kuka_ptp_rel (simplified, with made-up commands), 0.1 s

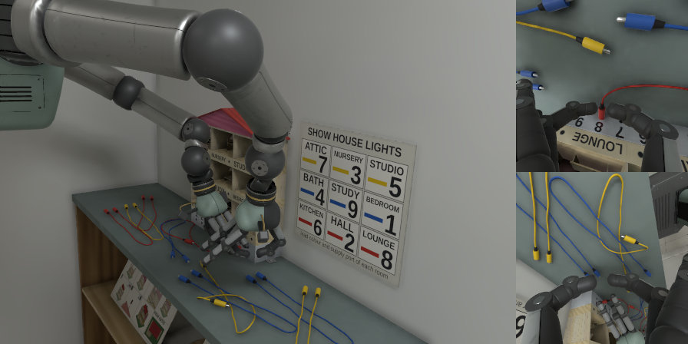R joints 86 62 -113 109 -52 -3 -27, 467 -277 118, 7 25 -97, -95 33 2, 13, tips 0 -16 128, 23 103 129, 0 14 131, -23 103 129. L joints 63 18 -95 86 -54 -31 58, 519 -26 39, 23 -22 -95, -1 97 -23, 11, tips 0 15 129, 23 -94 136, 0 -13 130, -23 -91 138. Torso joints 873. Base. Camera -3 -1067 542, 50 83 -25, 86 -51 4

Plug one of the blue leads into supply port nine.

R: PTP_REL {A1 -1.20, A2 -5.47, A3 -0.69, A4 -5.46, A5 0.79, A6 2.47, A7 -4.65}
R: GRIP(12.8)
L: PTP_REL {A1 1.20, A2 3.08, A3 0.39, A4 4.58, A5 -2.18, A6 0.23, A7 0.66}
L: GRIP(12.0)
L: SET_index({index_x 0.0, index_y -0.9, index_z -1.4})
L: SET_ring({ring_x 0.0, ring_y -1.4, ring_z -1.4})
